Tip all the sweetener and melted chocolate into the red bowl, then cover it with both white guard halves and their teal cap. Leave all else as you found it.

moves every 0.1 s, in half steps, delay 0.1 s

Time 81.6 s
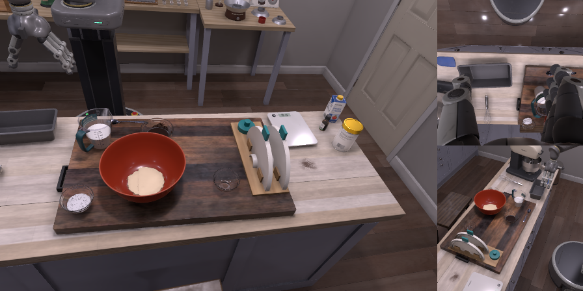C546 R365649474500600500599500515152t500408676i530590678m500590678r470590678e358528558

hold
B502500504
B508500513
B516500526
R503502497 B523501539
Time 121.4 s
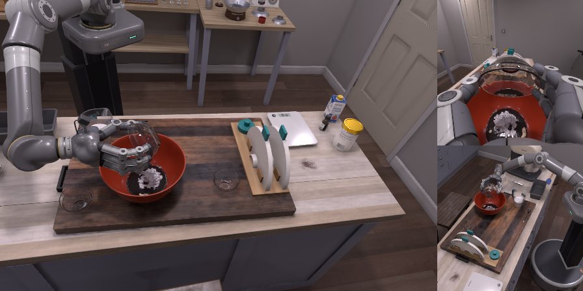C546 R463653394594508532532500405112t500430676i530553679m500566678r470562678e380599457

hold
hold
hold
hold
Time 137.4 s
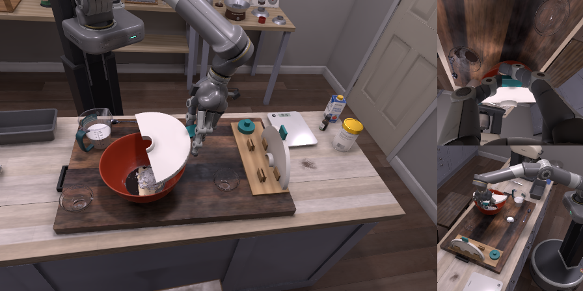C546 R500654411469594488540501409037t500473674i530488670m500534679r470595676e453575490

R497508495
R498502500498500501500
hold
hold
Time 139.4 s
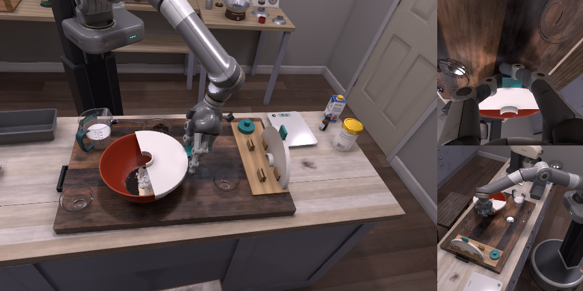C546 R500674411471594482539495408038t500473675i530488670m500534679r470595676e453577489

Rt500504499m500492499
Rt500499500i500501500m500501500
R500498500t500498500i500502500m500502500
Rt500497500i500504501m500503500
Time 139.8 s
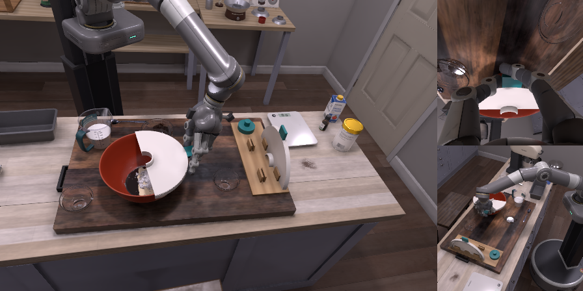C546 R500673411471594482539495408041t500472675i530489670m500536679r470595676e453577489

Rt500496500i500505501m500503500
Rt500487500i500519504m500510499r500514493
Rt500487500i500535506m500510499r500520489
Rt500492500i500532506m500505499r500522486
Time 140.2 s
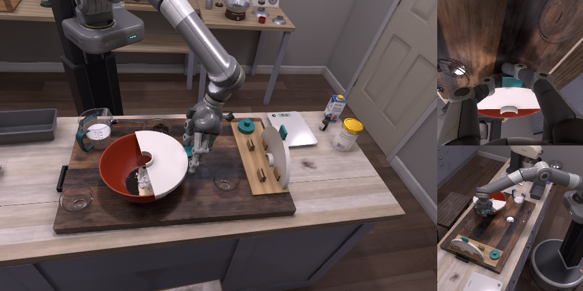C546 R500673411471594482539495408054t500464676i530500672m500542679r470602673e453577489

Rt500498500i500530504m500499499r500516489
R500498500i500519502m500495500r500511491
R500492500m500493500r500507495
R500482500
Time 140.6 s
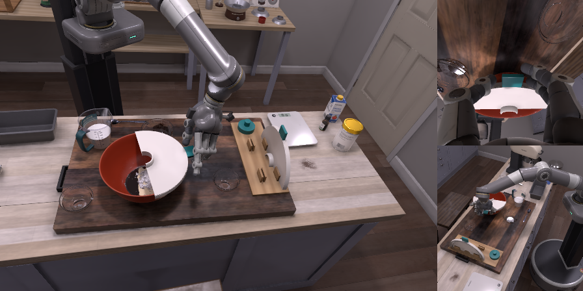C546 R500673411471594482539495408060t500459676i530534678m500543678r470622660e453576489

R504470501500500498500r500504497
R510458502501500494500r500502498
R523452506506502485500
R539452508508502475500t500496500i500505500m500503500
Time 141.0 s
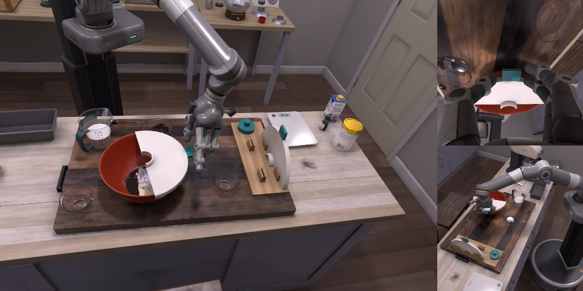C546 R502666411474595483539495408056t500460676i530537678m500539678r470624658e451573489

R557458512511504466500r500503497
R572468516515504456500m500503500
R584476519517504449500
R588482518518506445500
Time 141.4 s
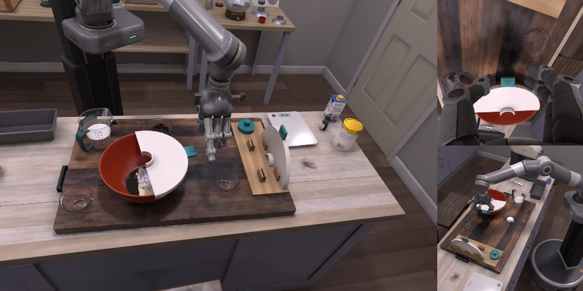C546 R516657415501600493535493407061t500456676i530542678m500541678r470622659e445569486

R590482521519506443500
R592482521517504442500
R592482521517506442500
R592484521519506443500
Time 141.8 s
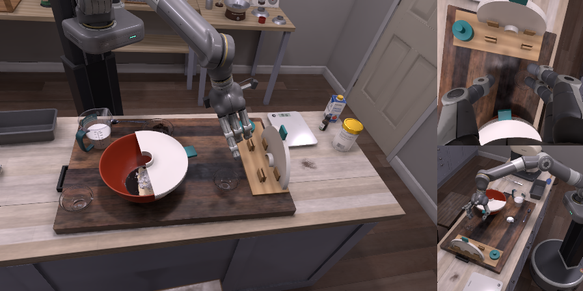C546 R537653420540591505529493405062t500456676i530542678m500542678r470622659e436569480

R594486522519506443500
R594488520519506443500e459552450
R590488521519506443500
R586488520516506444500
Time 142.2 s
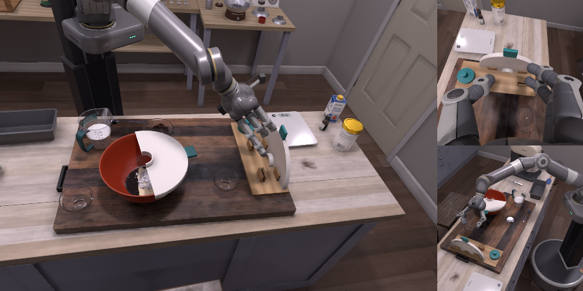C546 R558649425573566514523496403062t500456676i530542678m500542678r470622659e430579471

R574490517514506454500
R561492513512504462500
R541494510509502473500
R523498506506502483500
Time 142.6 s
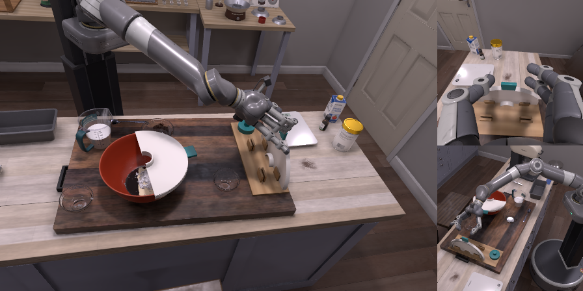C546 R573646429590540517519499402062t500456676i530542678m500542678r470622659e428594465

R510500502502502490500
hold
hold
hold
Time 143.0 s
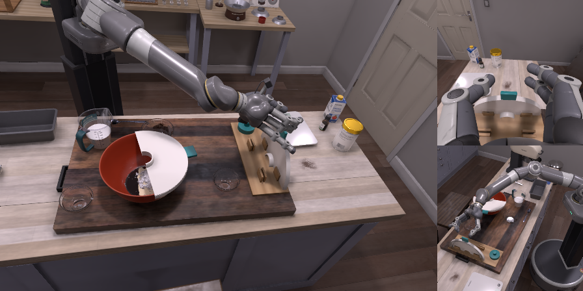C546 R575646429592534517518500402062t500456676i530542678m500542678r470622659e428597464

hold
hold
R500510502
R501522502
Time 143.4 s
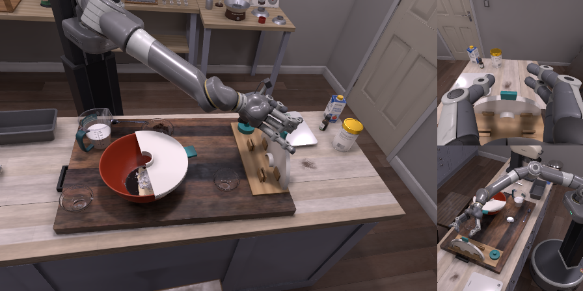C546 R575646429592534517518500402062t500456676i530542678m500542678r470622659e428597464

R502542500
R502556500
R500560502
R500548502
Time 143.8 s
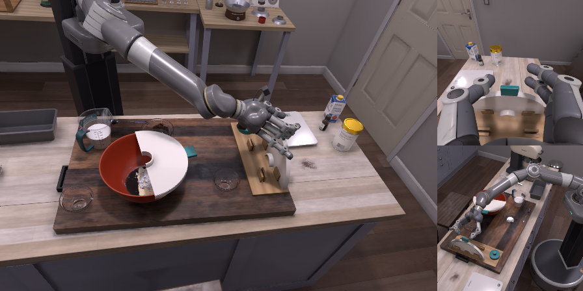C546 R576656430592534517518500402062t500456676i530542678m500542678r470622659e429604463

R498532500
R498516500
R500506500
hold
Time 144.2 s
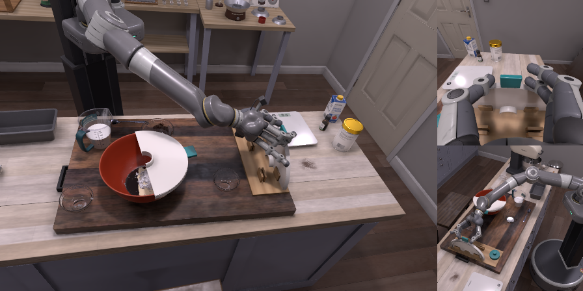C546 R575662430592534517518500402062t500456676i530542678m500542678r470622659e429608463

R500500500
Rt500504500i500496500m500496500r500503498
Rt500505500i500495500m500495500
Ri500495500m500495500
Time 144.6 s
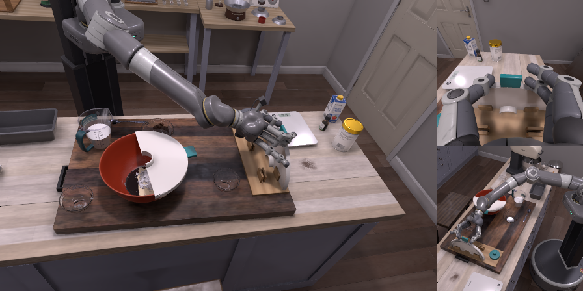C546 R575662430592534517518500402060t500457676i530541678m500540678r470623658e429608463

Rt500505500i500495500m500495500
Rt500505500i500495500m500495500
Rt500505500i500495500m500495500
Rt500505500i500495500m500495500
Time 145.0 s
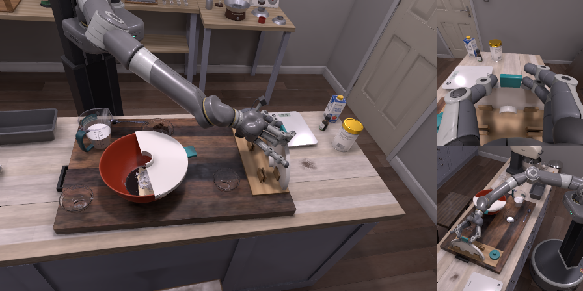C546 R575662430592534517518500402048t500463676i530535678m500534678r470625657e429608463

Rt500505500i500495500m500495500
Rt500505500i500495500m500495500
Rt500499500i500495500m500499500
Rt500499500i500495500
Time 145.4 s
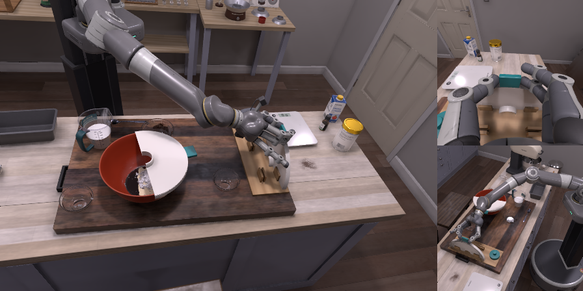C546 R575662430592534517518500402041t500466676i530529678m500531679r470625657e429608463

Ri500495500
Ri500495500
Ri500495500
Ri500495500
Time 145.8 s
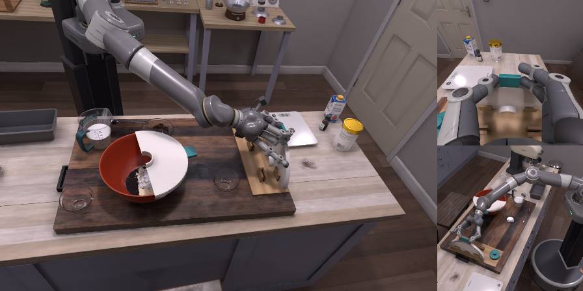C546 R575662430592534517518500402042t500465676i530523678m500531679r470625657e429608463

Ri500495500
Ri500495500
Ri500495500
Ri500495500
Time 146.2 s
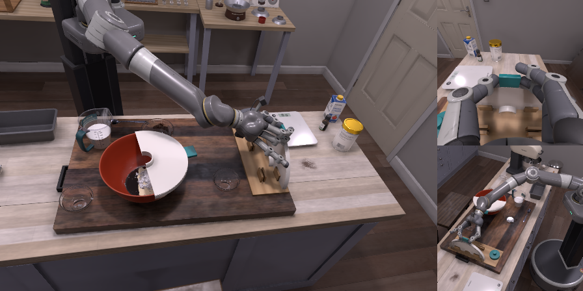C546 R575662430592534517518500402042t500465676i530517678m500531679r470625657e429608463

Ri500495500
Ri500495500
Ri500495500
Ri500495500
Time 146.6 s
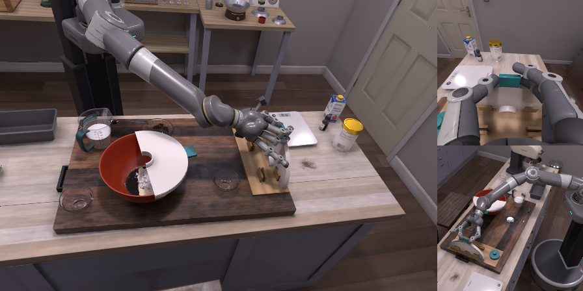C546 R575662430592534517518500402042t500465676i530512678m500531679r470625657e429608463

Rt500504499i500498499m500496499r500500501
Rt500513497i500493496m500489497r500494505
Rt500521493i500487493m500483495r500493506
Rt500523492i500487493m500481494r500490509
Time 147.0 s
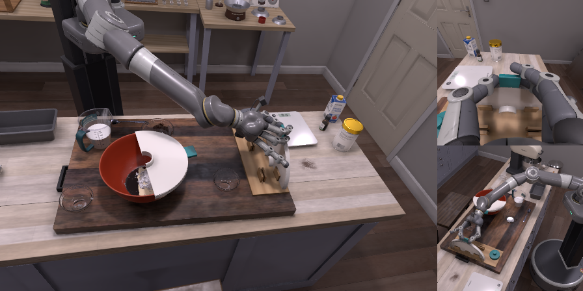C546 R575662430592534517518500402039t500468675i530506676m500530678r470621660e429608463

Rt500521493i500490496m500478494r500494505
Rm500477493r500495504
Rm500475493r500495503
hold
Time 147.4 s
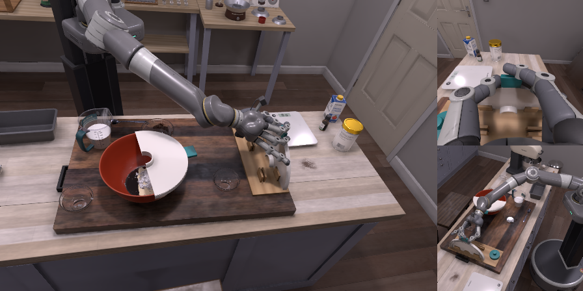C546 R575662430592534517518500402038t500471675i530494671m500532678r470612668e429608463

hold
R500496500
R500490500
R498478500
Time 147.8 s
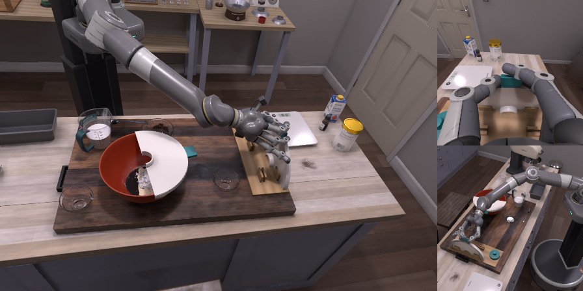C546 R575662429593534517518500402038t500471675i530493671m500532678r470603673e429607463

R496466501500500502500
R487450501501504504500
R479440501500508508500
R467432502498516514500i500499500m500473492r500505497
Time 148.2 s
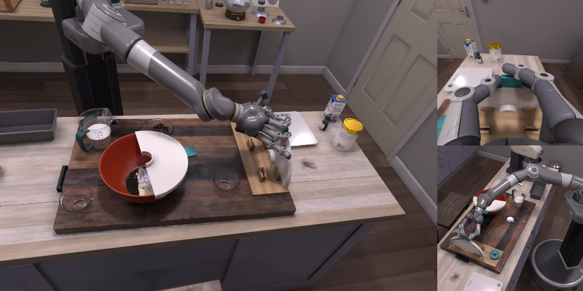C546 R574654429592536514515500401038t500472675i530493671m500533679r470603674e425596463

R454432503499522520500e464378528
R446440503500526523500e469374542
R444452500502528525500e483376558
R444460502503530528500e502378575
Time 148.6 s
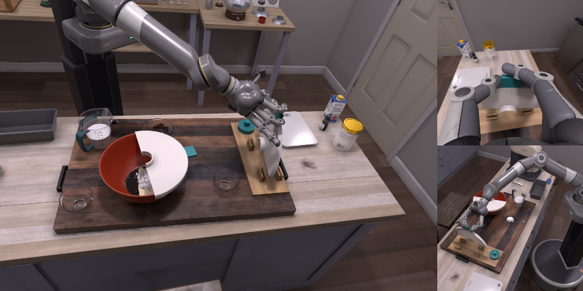C546 R563640429587549498497501400037t500472675i530493671m500533679r470607671e418570471

R444464502503530528500e516384591
R442464502505532528500e526394601
R436464498507536529500e534408610
R433464497511538532500e540424611
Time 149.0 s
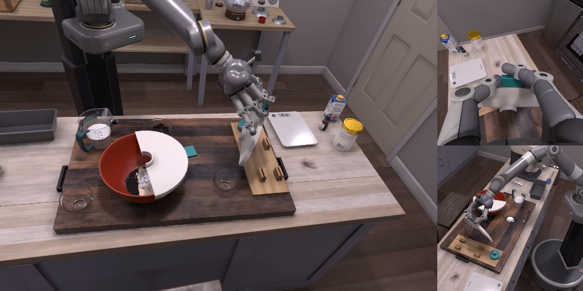C546 R550633429573566481473502404037t500472675i530492671m500533679r470607671e422547492

R431466497512538532500e540446601
R431468495514540533500e539464582
R434472493517540531500
R434474492517540529500
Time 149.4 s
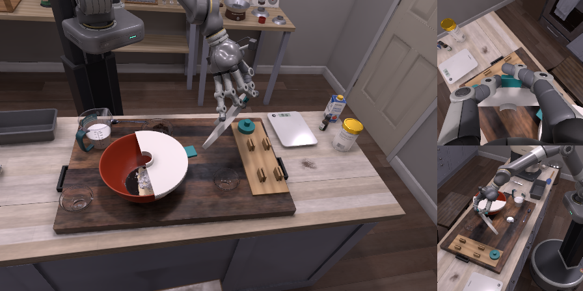C546 R534626428550582471446503416037t500472675i530492671m500533679r470607671e428538509

R434478492520538528500
R435482490522538526500
R437486488525540523500t500518495m500472491
R437490486528540521500
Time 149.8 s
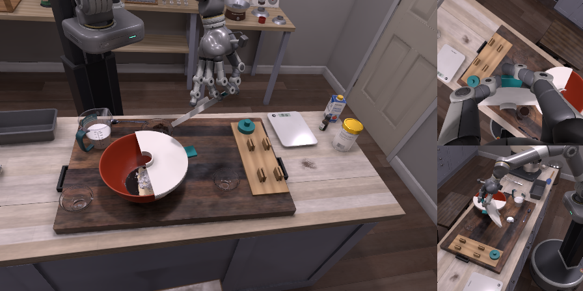C546 R519622425525593473423502436037t500472675i530492671m500533679r470607671e433539511

R438490484528538520500
R438494484529538518500
R438496482531538516500
R439498480532538512500
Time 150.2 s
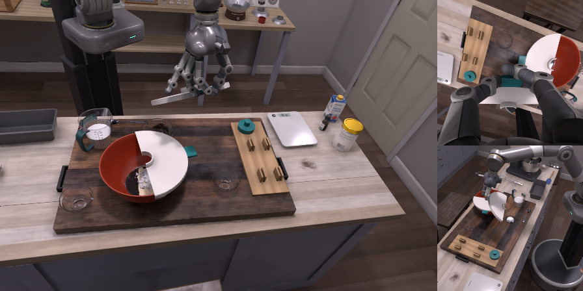C546 R504620422507599488407502462037t500472675i530492671m500533679r470607671e437545504

R439500478533538508500
R438502478533538506500
R438506476532538504500
R438510474531540502500
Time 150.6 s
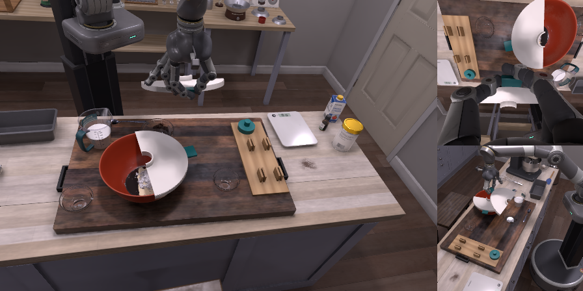C546 R490619418501599511400502491037t500472675i530492671m500533679r470607671e436555492

R437512474529540501500
R433514471525542498500
R432518468519544497500
R430520468513546497500
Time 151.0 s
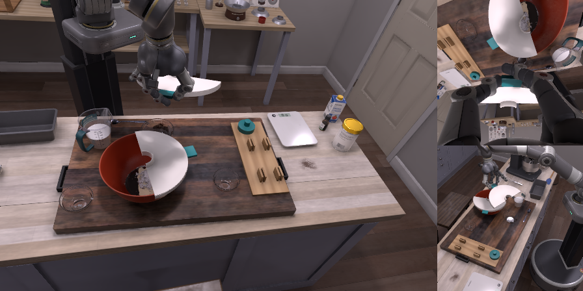C546 R476622411508596528403501524037t500472675i530492671m500533679r470607671e430562481

R428522467507548498500
R430524466504550499500
R431528462502550500500
R432532458500548500500
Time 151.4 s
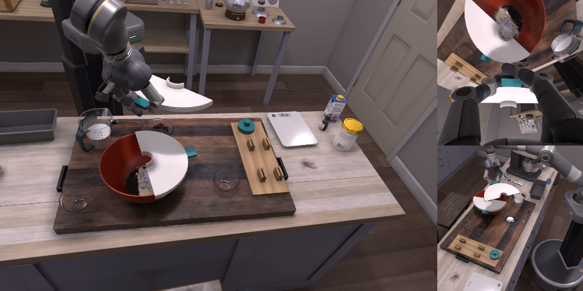C546 R461627404520594528418500558037t500472675i530492671m500533679r470607671e422560479

R432536458498548500500
R432542458500546500500
R433548456500542500500e471508484
R434556452500536502500e471516482
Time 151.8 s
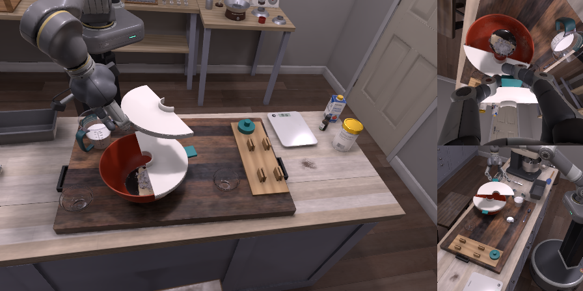C546 R446636394529594520444500583037t500472675i530492671m500533679r470607671e416560477

R438558453498526501500
R443560457498518500500
R454556463498510500500
R464546472500504500500t500517494m500471490
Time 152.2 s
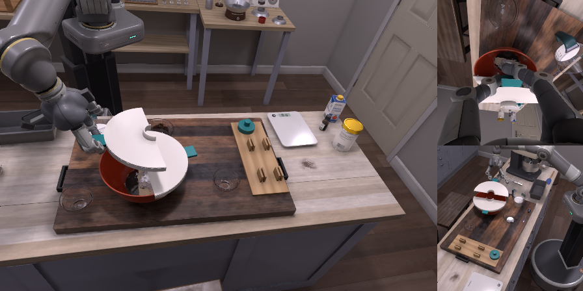C546 R433649383532594514460500592037t500472675i530492671m500533679r470607671e411567470

R477530484
R490516491
R495506497
R498502500
